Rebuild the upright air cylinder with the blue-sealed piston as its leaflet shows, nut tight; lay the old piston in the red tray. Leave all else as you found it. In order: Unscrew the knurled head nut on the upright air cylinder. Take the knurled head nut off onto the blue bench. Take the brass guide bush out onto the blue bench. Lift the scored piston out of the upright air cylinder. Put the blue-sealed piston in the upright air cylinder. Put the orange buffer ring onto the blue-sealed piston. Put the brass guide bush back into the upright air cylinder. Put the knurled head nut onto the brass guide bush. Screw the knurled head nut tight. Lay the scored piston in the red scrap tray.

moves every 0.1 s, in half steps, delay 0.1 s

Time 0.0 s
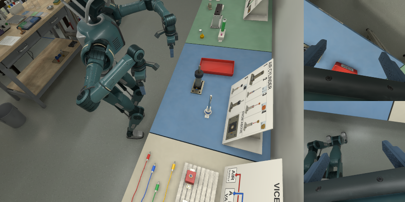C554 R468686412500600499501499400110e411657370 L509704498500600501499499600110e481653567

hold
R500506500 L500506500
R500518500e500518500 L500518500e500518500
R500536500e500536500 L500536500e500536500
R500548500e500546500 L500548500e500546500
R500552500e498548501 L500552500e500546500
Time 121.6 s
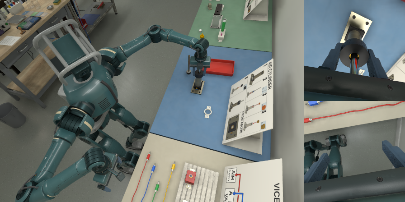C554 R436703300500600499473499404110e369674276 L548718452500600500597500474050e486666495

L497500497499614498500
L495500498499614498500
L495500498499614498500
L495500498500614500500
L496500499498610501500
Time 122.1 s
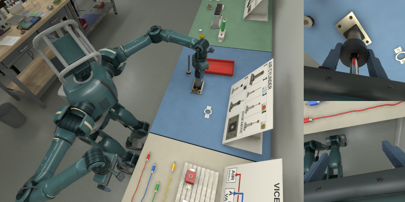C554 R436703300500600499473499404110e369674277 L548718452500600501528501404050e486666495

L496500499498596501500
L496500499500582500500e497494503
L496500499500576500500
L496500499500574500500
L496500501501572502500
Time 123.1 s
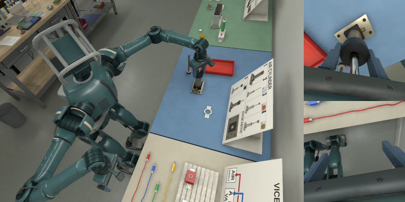C554 R436703300500600499473499404110e369674276 L548718452500600500408500461051e486668495

hold
hold
L499498496500506500511
hold
hold
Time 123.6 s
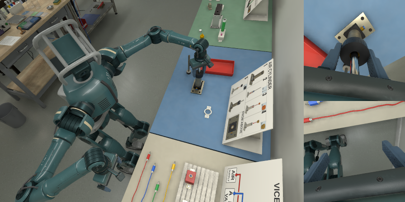C554 R436703300500600499473499404110e369674277 L548718452500600500405500469055e486668495

L500500500
L501486502
L501458502
L500426500
L499406498
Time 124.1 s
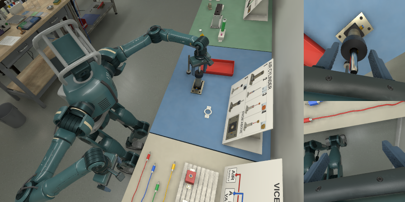C554 R436703300500600499473499404110e369674276 L548712452500600500405500470062e486666495

L493408509499496496500
L481424526499490490500
L469450549496478482475
L454474569493468473500
L445490583489462468500
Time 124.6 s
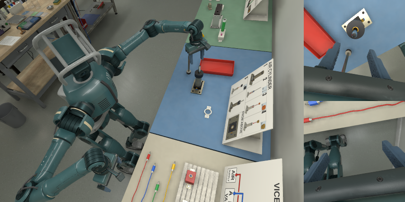C554 R436703300500600499473499404110e369674276 L543693459510599498409509460053e481659500

L441496585486462467500
L444502581482462466500
L449514577477460466500
L457530570475460466500
L469548556472462468500
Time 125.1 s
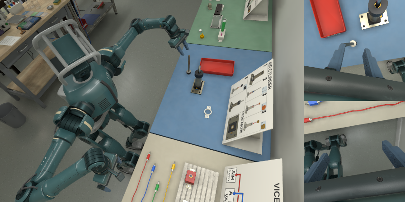C554 R436703300500600499473499404110e369674276 L528694481543590492436525428037e455671529

L484566538467464467500
Re500498500 L495584523465464466500e399554525
L504592511463468468500e412544516
L511596502462472471500e433532509
L512586498468478475500
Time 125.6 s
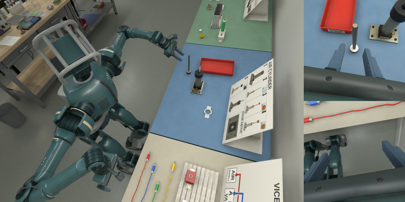C554 R436703300500600499473499404110e369674277 L526714488571569486469512406037e428685539

L508564497476486481500
L504538499485494488500
L502516499492498496500
hold
hold
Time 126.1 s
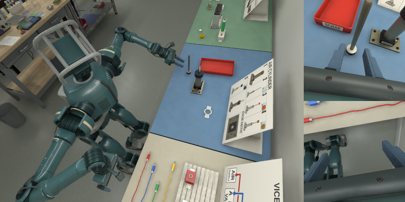C554 R436703300500600499472499404110e369674277 L527726488580557482479500402037e422688539

L514510497
L528520494500500500486
L535526492
L538526493
L532522493
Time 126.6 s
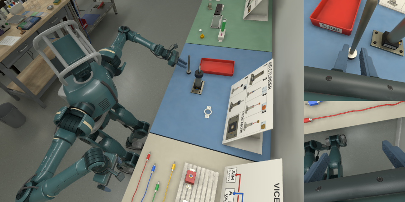C554 R436703300500600499473499404110e369675277 L533730486580557482479500402023e427687539

L523518494
L512510498
hold
hold
L499498498500500500477
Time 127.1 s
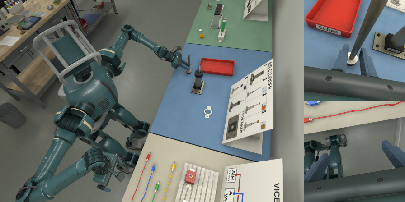C554 R436703300500600499473499404110e369675277 L537734486580557483479500402023e434685538

hold
hold
hold
hold
hold
L500472500494496502500
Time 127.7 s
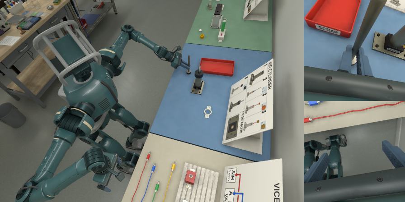C554 R436703300500600499473499404110e369675277 L537734486580558483479500402011e434685538

L503444501483488506500
L511434502462472513500
L522444503443458518500
L536462504435452521500
L545480507434450523500
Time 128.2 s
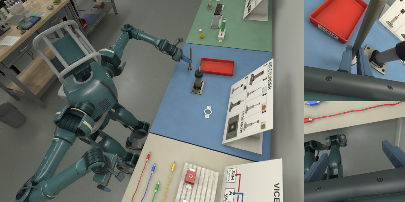C554 R436703300500600499473499404110e369674277 L541721486578561482504467406011e435684538

L552494509436450523500
L556500508436448523500
L558504507438446524500e553474477
L558506509438446524500e555472474
L558506509438444524500e552472473
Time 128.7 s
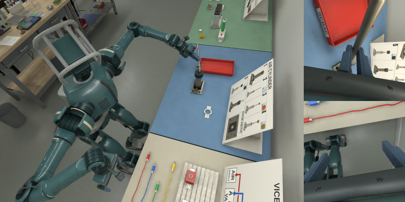C554 R436703300500600499473499404110e369674277 L555720488572567481552430452011e448679534

L558506509441444525500
L558504509443444524500
L556506510443442524500
L556506510443440524500
L558506507443440524500
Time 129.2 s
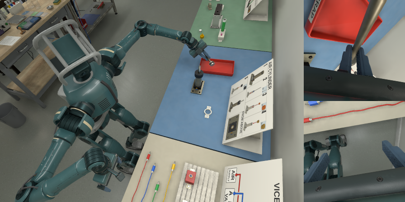C554 R436703300500600499473499404110e369674277 L571722490567572480574438526011e462673525

L558512507445440526500
L555520506447438525500
L550534504449438524500
L545546501453440523500
L532548499462452520500
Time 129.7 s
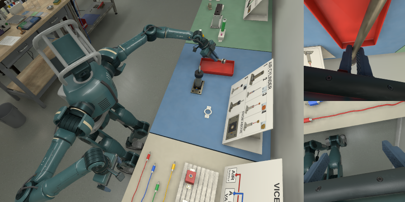C554 R436703300500600499473499404110e369674277 L585728492561577479551482584011e477674512

L519540500474468511500
L509522501489484504500
hold
L500498500500500500500
hold
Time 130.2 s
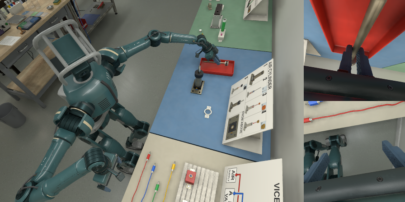C554 R436703300500600499473499404110e369674277 L589735491559578480533500594011e483679503

hold
L490512501500500500500
L482524502
L484534503
L494536500
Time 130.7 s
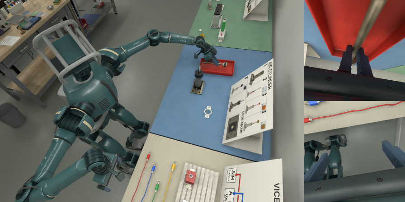C554 R436703300500600499473499404110e369674277 L587739492559578479533500594011e481680505

L499532498
L502520499
L500508500500498500500
L498502501
hold
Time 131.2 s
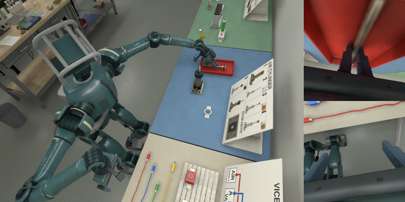C554 R436703300500600499473499404110e369674277 L587745492559578480533500595011e482683505

hold
L501502502500500500515
hold
L500500500
hold
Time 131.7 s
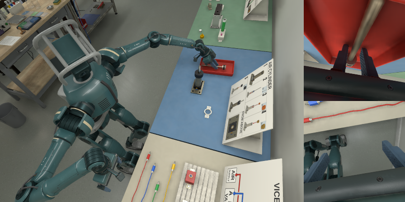C554 R436703300500600499473499404110e369674277 L587745492559578480533500595026e482683505

L498494501
L494472502
L489442504
L481416507
L475400509500500500534e473446533
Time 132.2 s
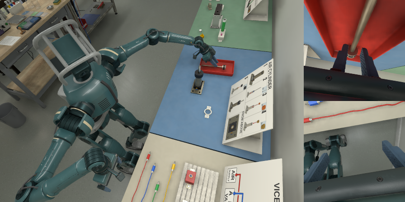C554 R436703300500600499472499404110e369674277 L585737493559578480532500595026e480679508

L471394508
L467396509
L464400513
L466402512
L473422507
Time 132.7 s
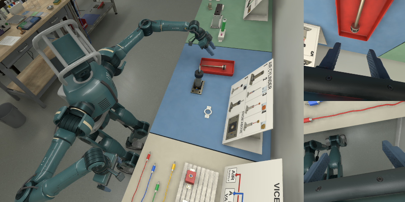C554 R436703300500600499473499404110e369674277 L577709495559578480532500595060e471667517

L482448504
L492476503
hold
hold
hold
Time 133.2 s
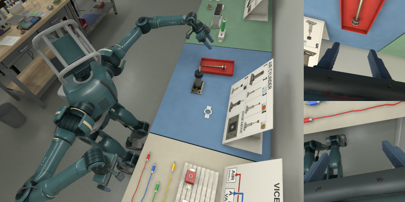C554 R436703300500600499473499404110e369674277 L573700496559578480532500595060e467664519

L500500500
hold
hold
hold
hold
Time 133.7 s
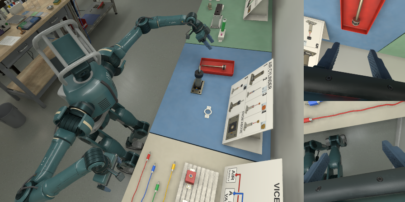C554 R436703300500600499473499404110e369674277 L573700496559578480532500595060e467664519

done
